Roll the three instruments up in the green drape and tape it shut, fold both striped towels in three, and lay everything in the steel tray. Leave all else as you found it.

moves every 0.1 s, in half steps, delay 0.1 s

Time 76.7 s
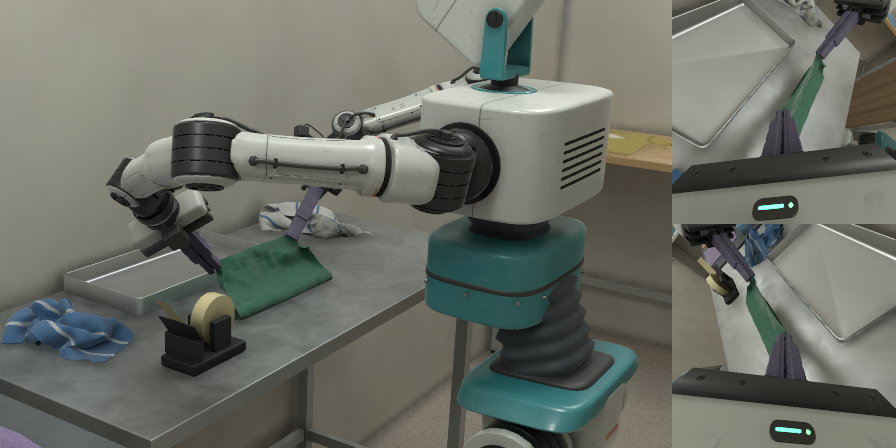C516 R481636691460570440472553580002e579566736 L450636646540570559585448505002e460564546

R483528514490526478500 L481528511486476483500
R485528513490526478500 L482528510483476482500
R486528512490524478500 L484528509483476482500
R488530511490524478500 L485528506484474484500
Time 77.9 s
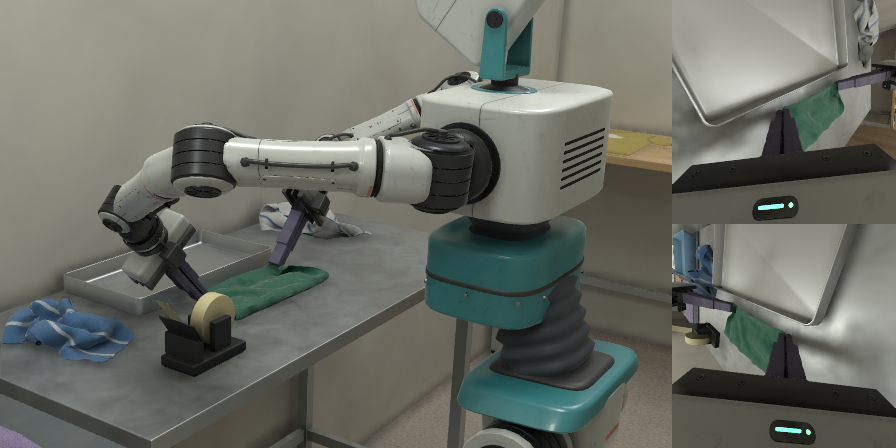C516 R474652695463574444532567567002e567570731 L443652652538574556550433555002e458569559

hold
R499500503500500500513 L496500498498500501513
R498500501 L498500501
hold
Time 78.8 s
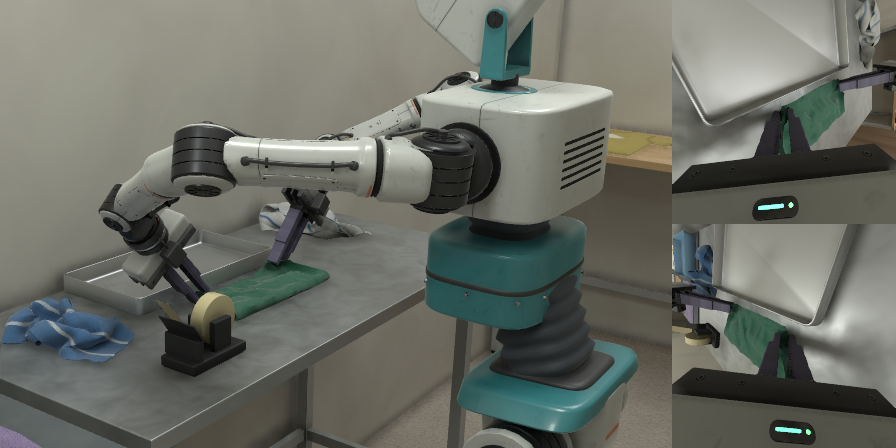C516 R474651696463574444532567567015e567570731 L443652652537574555550434556015e458569560

R512488518501496502500 L489488481
R516484520501496502500 L487484477502504503500
R516488520501498502500 L488486479
R509494513501498502500 L494492487
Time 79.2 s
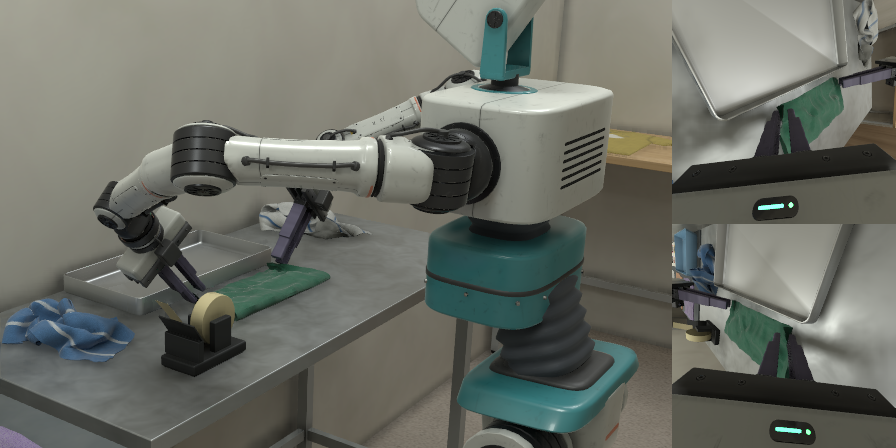C516 R476649699463574444530566568015e570569733 L441649648537575556552434554015e458568557

R502498503
hold
hold
R504494499508490504521 L503494498501512509521
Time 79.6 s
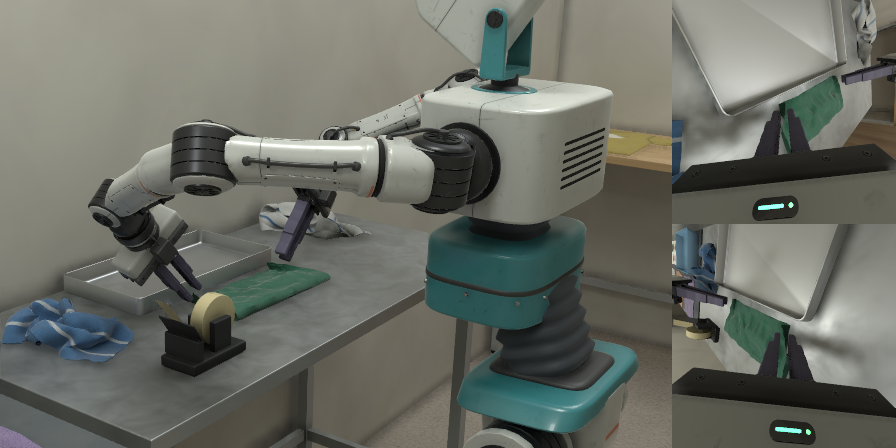C516 R477648700463574444529566569015e571569733 L440648647537575556552434554015e458568556

R508488497517478508500 L505490494501522516500
R508486497518474509500 L507486493501526519500
R507488495517476508500 L507488495502526521500
R507490495517476508500e493472493 L507490495502524521500
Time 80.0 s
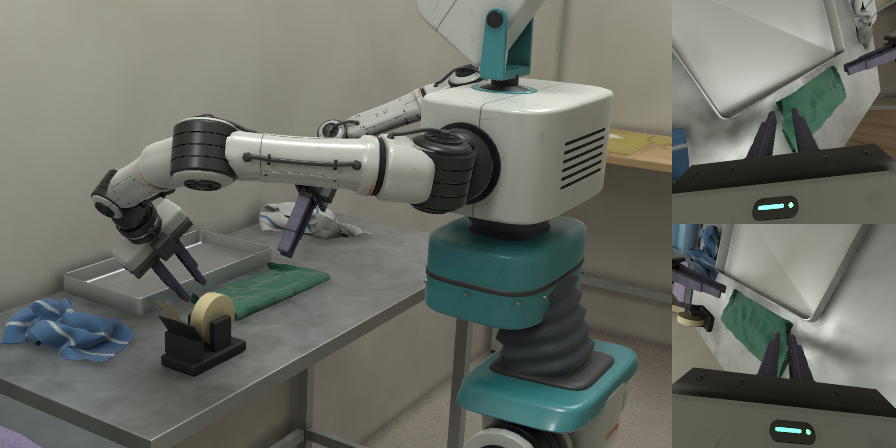C516 R478646700466578447516560578015e571566733 L441646646536578551565439545036e458565556

R507490495518474509500e494476495 L505490494501524519500
R505490497518474509500 L505490494499524520500
R507492495517476508500 L508492497500526522500
R507494495517476508500 L508494497502526521500
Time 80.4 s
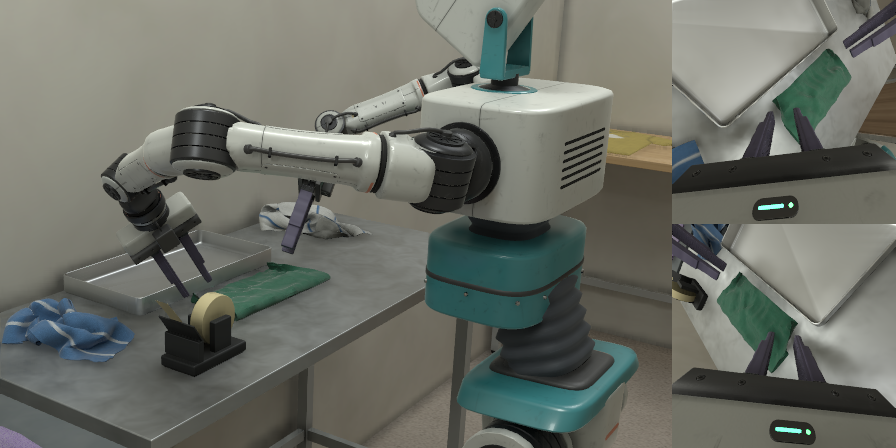C516 R480644699471583452497549587036e569561732 L442644645533583545581451531036e459561555

R507496495518474509500 L507496495501524519500
R505496494518474509500 L507496495501524519500
R505498494517476508500 L507498495501526519500
R505500494517474503500 L507500495499526516500
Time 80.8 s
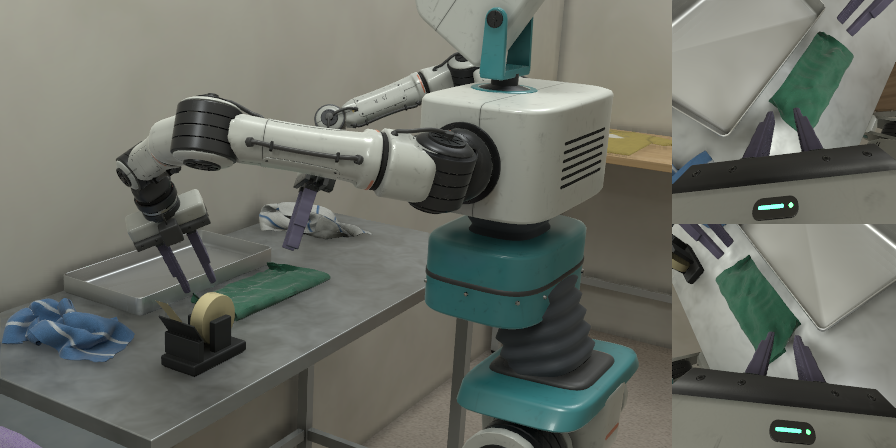C516 R481643698474587459476536590036e569558731 L444643644528587540593464513036e459558555

R505500494516472501500 L509502496496528515500e501484516
R505502494513472501500 L511502498495528513500
R507502493512472499500 L511502498493528512500
R506502491513472498500 L511502498492530510500
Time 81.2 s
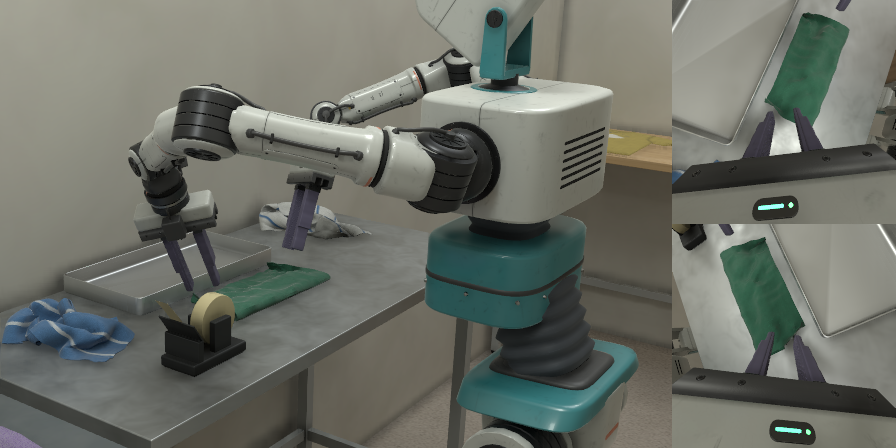C516 R482643697480591464457524587036e566556729 L446643643525591532597476494036e459556558

R505502489513472498500 L509502499492530510500
R505504489512470497500 L510502500493528512500
R503504491512470497500 L512502499493528512500
R503504491513472498500 L512504499493530512500
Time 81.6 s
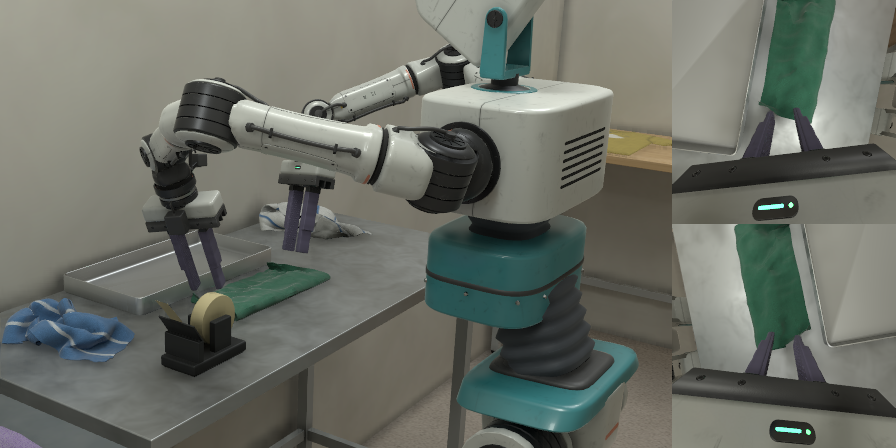C516 R484644694489595470438517577036e561555726 L448644643523595522595483473036e460554563

R503504491513472498500e479488480 L512506499494530509500
R505506489512474499500e479488480 L510504500494526509500
R503504491512476499500 L508504502494522509500
R502504492509482499500 L508504502496518508500
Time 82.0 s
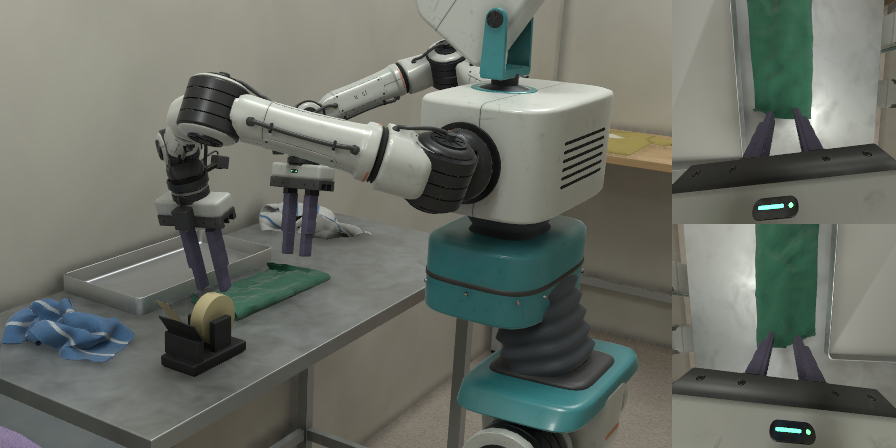C516 R484645692496597478423511563036e556553722 L451645643519597512588489453036e460553567

R501504494504488499500 L506504501496514505500
R501502497502494499500 Le503492508
hold
R500500500500500500500
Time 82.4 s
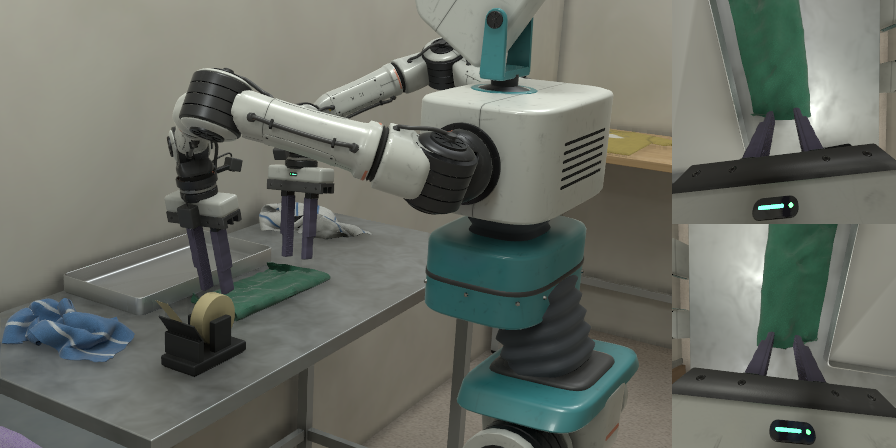C516 R485645691498598482417509556036e554552720 L452645643516598508583491445036e461552570

hold
R500502500 L501502502
R500506500 L501506502
R500512500 L500512500
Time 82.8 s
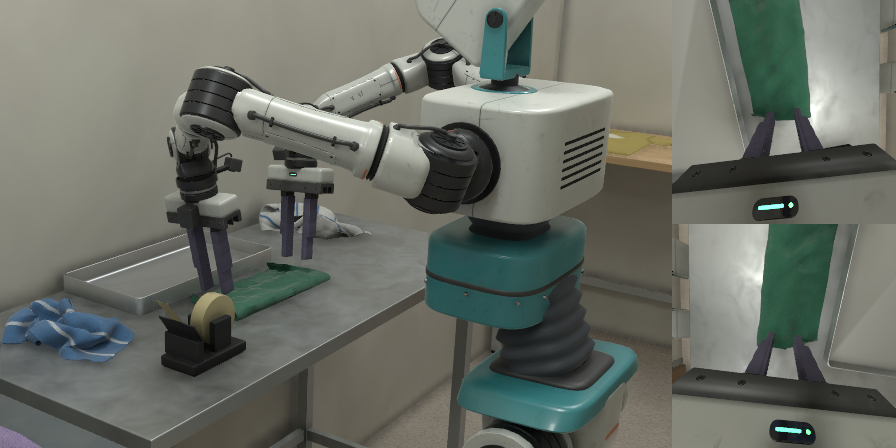C516 R485646691498598482417509555036e554552720 L452646643516598508583491445036e461552571

R500520500 L502520499
R500526500 L502526499
R500526500 L501526502
R500522500 L499522503
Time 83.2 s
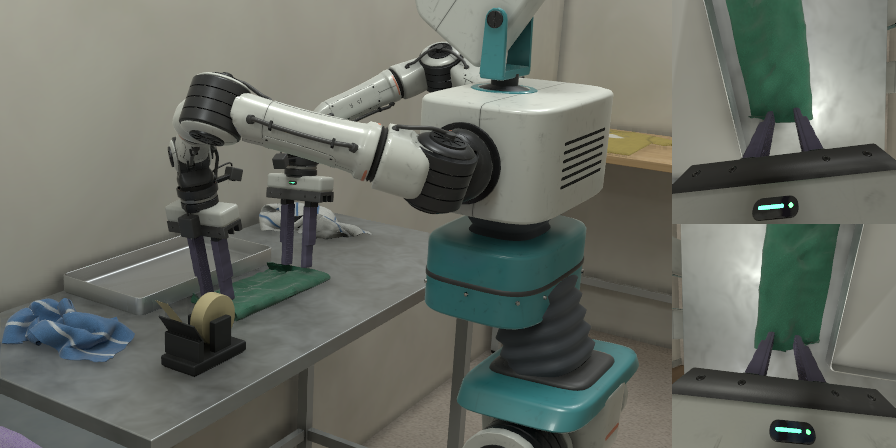C516 R485650691498598482417509556036e553555720 L452650643516598508583491445036e460554571

R500516500 L500516500e495522493
R498510501 L499512498
R500508500 L499508498
R500508500 L498506501
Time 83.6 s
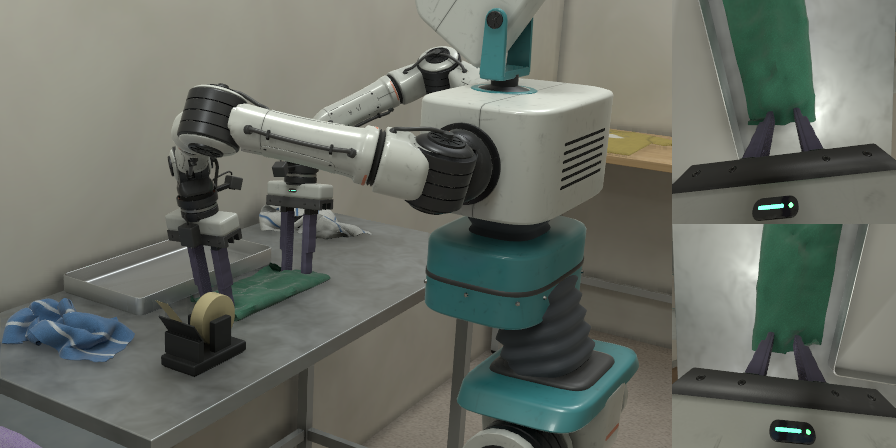C516 R484654691498598482417509556036e553557720 L452654643516598508583491445036e459558571

R500506500 L501506502
R500504500 L500506500
hold
hold
R500502500500500500497 L502504499500500500497
